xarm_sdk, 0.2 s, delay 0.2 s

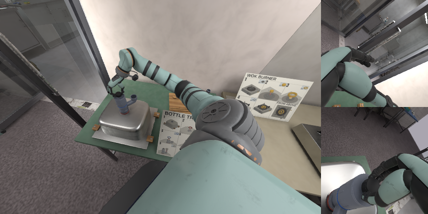R 516 -210 294, -1 -1 -100, 39 92 -1, 23, tips 11 22 104, 17 57 105, 3 58 105. L 480 149 432, 43 -90 10, -88 -39 27, 81, tips 13 10 103, 18 -89 104, 3 -89 105. Base. Head -46 49. Camera 73 -56 708, 42 -47 -78, -72 -70 4
right.set_servo_cartesian([515.7, -209.6, 294.1, -179.2, -0.4, 156.8])
right.set_gripper_position(244)
right.move_thumb(11.1, 21.7, 104.4)
right.move_index(17.4, 56.8, 104.8)
right.move_middle(3.2, 58.1, 105.3)
left.set_servo_cartesian([480.2, 149.3, 432.1, 70.3, -73.3, 44.4])
left.set_gripper_position(850)
left.move_thumb(12.7, 10.3, 103.3)
left.move_index(17.8, -89.0, 104.3)
left.move_middle(3.4, -89.5, 105.3)
base.move(0.0, 0.0, 0.0)
head.move(-46.0, 48.8)

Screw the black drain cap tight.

right.set_servo_cartesian([517.1, -207.8, 294.8, -180.2, 0.1, 123.3])
right.set_gripper_position(90)
right.move_thumb(13.6, 33.9, 101.1)
right.move_index(17.5, 48.7, 103.1)
right.move_middle(3.5, 53.5, 104.0)
left.set_servo_cartesian([479.9, 149.5, 432.3, 70.1, -73.3, 44.6])
base.move(0.0, -0.1, 0.0)
head.move(-45.9, 48.8)
